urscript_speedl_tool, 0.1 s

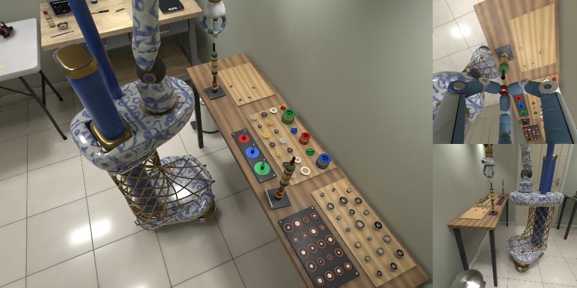R -14 640 1065, -1 100 0, 91 1 -42, 12, tips 0 -16 132, 11 7 131, -11 7 131. Base. Camera 1760, -1 81 59, 100 1 0

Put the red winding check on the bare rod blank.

speedl(in_tool([0.000, 0.000, 0.000, 0.00, 0.00, 0.00]), a=5)
rq_move(255)
set_thumb([0.000, 0.000, 0.000])
set_index([0.000, 0.000, 0.000])
set_middle([0.000, 0.000, 0.000])
set_base([0.000, 0.000, 0.00])
